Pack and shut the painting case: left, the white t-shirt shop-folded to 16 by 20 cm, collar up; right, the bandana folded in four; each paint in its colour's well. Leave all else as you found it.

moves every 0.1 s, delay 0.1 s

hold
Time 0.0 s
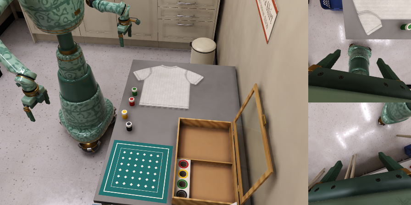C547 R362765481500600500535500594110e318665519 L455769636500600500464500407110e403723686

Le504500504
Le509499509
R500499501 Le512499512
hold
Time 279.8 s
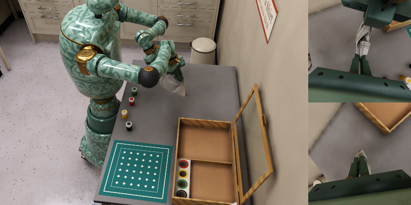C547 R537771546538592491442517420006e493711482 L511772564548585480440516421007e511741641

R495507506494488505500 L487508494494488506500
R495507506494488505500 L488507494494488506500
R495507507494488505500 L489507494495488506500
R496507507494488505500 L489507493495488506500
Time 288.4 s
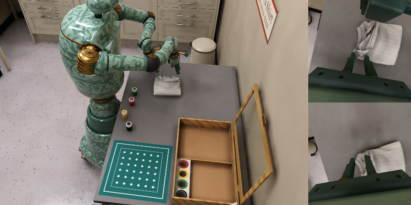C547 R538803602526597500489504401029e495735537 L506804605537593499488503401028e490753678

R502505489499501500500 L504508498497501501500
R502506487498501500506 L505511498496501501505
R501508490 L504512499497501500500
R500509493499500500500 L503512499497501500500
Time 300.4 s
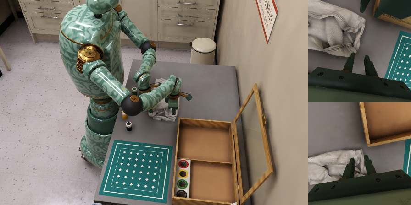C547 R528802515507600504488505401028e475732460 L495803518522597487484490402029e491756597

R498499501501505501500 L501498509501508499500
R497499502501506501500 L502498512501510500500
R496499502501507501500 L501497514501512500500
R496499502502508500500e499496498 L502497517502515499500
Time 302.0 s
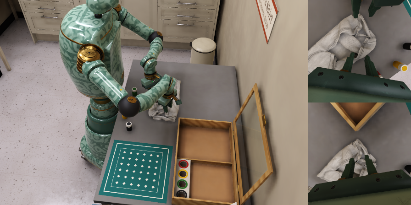C547 R519802519506599511438513422031e472730456 L499801542513597479412502453032e502757625

R491501504502511501500 L503501511501518498503
R491501504501511502500 L503502510502518498500
R490502505501510502500 L503503510502518498500
R490502505502510501500 L503503510501518498500
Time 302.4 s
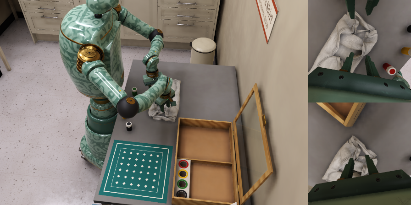C547 R515803521506599513427513433034e471731456 L501802547510597478402506479035e503757631

R489502505502510501500 L503503510501519498500
R489502505501510501500 L503503509502519497500
R489502505501510501500 L503503508502518497500
R489503505502511502500 L503504507501517498500
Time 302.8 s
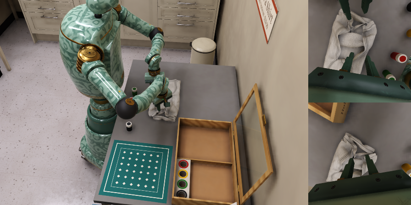C547 R511804523506599514417513446034e469732455 L502803551507597477401509508035e503757635

R489503505502510502500 L503504507501517498500
R490502505501509501500 L503504505501515498500
R491502505501508501500 L503503504501513498500
R493502503501506501500 L502503503501511499500
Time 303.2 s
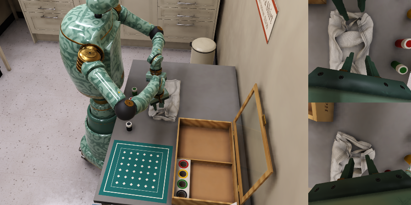C547 R506805525507598516410513459034e468733454 L504805553505597478406512532035e503757638

R494501503500505501500 L501502503501509499500
R495501503500504500500 L501502502501507499500
R496501502501502500500 L500501501500505499500
hold
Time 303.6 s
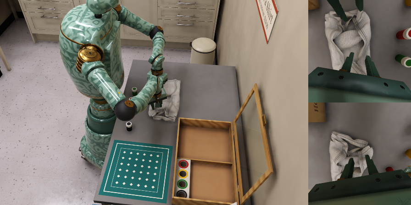C547 R504806526507598516406512467034e468734454 L504806555503598479412513546035e503756639

R499500500500501500500 L500500500
hold
hold
R500499501500501500500 L499502500
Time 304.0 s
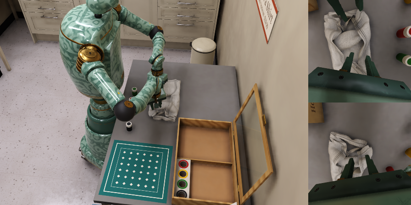C547 R503806526507598517406512469034e467734454 L505807555503598478413513548035e503757639

R500499502500503501500 L499504500500501500500
R501501503500506501500 L500508500
R501503504500508501496 L500511500
R501504503500509502500 L499512500501501500500
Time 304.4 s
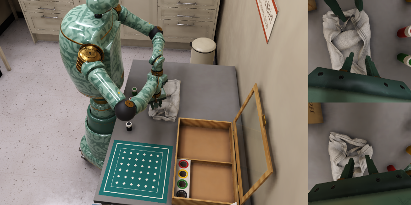C547 R504806527507598517404511473034e468734455 L505809555503598478413513548035e502758639

R501505503501509502500 L499511500
R501507502501508501500 L500511500500501500500
R500508502500508501500 L500512501500501500500
R499513502 L500512501500501500500
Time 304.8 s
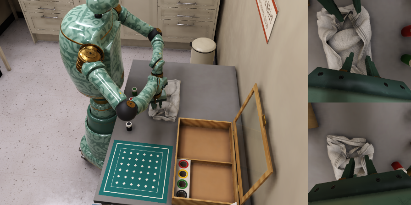C547 R504809528507598517401509486030e469736456 L504814554502598479414513550035e501760639

R499518501500502500497 L500511500
R500517500 L499509500500501499500
R500514500 L499506500
R499508500
